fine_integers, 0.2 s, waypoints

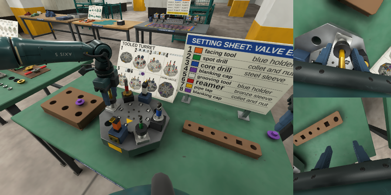R 351 -373 212, 0 0 -100, -54 -84 0, 54. L 518 205 145, 0 0 -100, 98 -17 0, 52. Base. Head 6 40. Camera 114 8 505, 76 7 -64, 10 -100 0
35135,-37258,21188,30139,-8819,35,5449,51803,20493,14494,-24032,-20171,-41,5244,0,0,0,979,7008

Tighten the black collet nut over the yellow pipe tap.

35177,-37137,21238,30109,-8924,23,5449,51907,20463,14460,-18506,-25310,-47,213,0,3,1,952,7008
